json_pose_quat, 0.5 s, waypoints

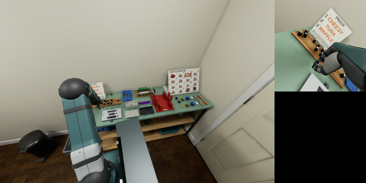R 134 -577 76, 1 -1 -100, 8 -100 1, 5, tips 15 32 124, 16 60 126, 6 44 70. Base. Head -105 41. Camera -82 92 797, -20 -73 -66, -97 26 0
{"arm": {"position": [0.134, -0.577, 0.076], "rotation": [0.004, 0.999, 0.042, 0.006], "gripper": 0.005, "thumb": [0.015, 0.032, 0.124], "index": [0.016, 0.060, 0.126], "middle": [0.006, 0.044, 0.070]}, "base": [0.000, 0.000, 0.000], "head": [-1.834, 0.721]}

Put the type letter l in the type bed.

{"arm": {"position": [0.052, -0.508, 0.068], "rotation": [-0.002, 1.000, -0.029, 0.003], "gripper": 0.000, "thumb": [0.016, 0.035, 0.123], "index": [0.016, 0.057, 0.125]}}
